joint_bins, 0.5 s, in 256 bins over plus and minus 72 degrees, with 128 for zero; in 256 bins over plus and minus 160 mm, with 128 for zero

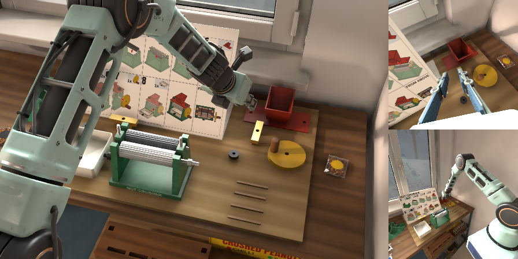R joints -11 55 -11 88 -65 -1 -108, 755 24 150, 62 -5 -78, 0 -100 6, 30. Torso joints 449. Base. Camera -100 -344 948, 61 37 -70, 52 -85 0

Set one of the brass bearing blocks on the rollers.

131 154 105 122 162 70 92 55 128 128 128 128
